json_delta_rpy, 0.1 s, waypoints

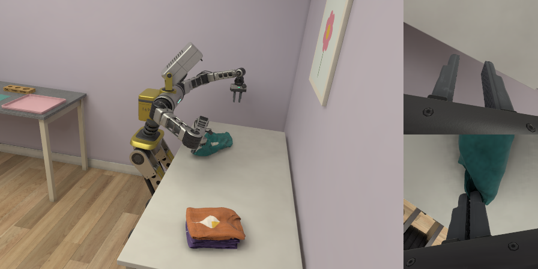R 243 -107 817, -21 4 -98, 81 -56 -19, 2. L 445 427 1002, 0 -1 -100, -96 -28 0, 29. Base. Camera 530 -1844 1735, -13 90 -41, 98 18 8

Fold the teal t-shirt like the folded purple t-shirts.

{"right": {"position": {"x": -2.4, "y": -1.2, "z": -3.4}, "rotation": {"roll": 0.1, "pitch": -0.1, "yaw": 0.1}, "grip": 0.05}, "left": {"position": {"x": -0.1, "y": -0.8, "z": 0.1}, "rotation": {"roll": 0.0, "pitch": 0.0, "yaw": 0.5}}, "base": {"forward": -0.1, "left": 0.0, "turn_left": 0.0}}
